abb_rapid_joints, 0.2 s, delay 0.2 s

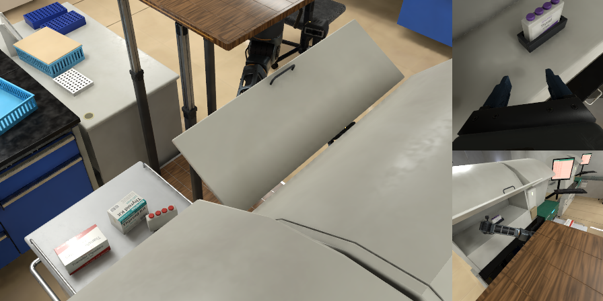R joints 64 77 -65 114 -139 100 60, 900 -228 287, 63 -38 -67, -50 -86 1, 72. Torso joints 415. Camera 1389 -1281 1492, -49 48 -73, 70 71 -1
MoveAbsJ [64.2,77.1,-64.6,113.6,-139.4,99.7,59.6], vmax, fine, tool0;
g_MoveTo 72.0;
Set_torso [415.5];

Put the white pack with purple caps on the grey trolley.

MoveAbsJ [58.9,85.4,-73.8,103.1,-144.6,100.7,75.8], vmax, fine, tool0;
